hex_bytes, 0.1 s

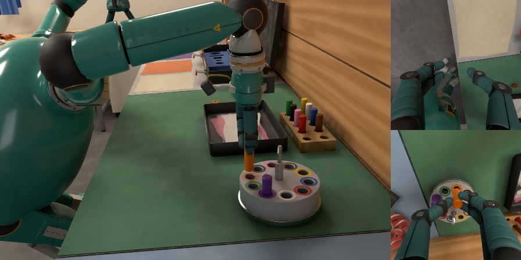R 81 305 613, 1 100 3, 6 -3 100, 8, tips 0 -13 146, 12 12 146, -12 12 147. L -303 201 1451, 0 100 1, 99 0 -17, 42, tips 0 30 146, 12 -29 147, -12 -29 146. Base. Camera 433, -3 40 92, 100 7 0

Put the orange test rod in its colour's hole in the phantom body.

7F77FE81D800800800FFF800800800800800800800800800800800800800800800AAB800800800800800800800800800800800800
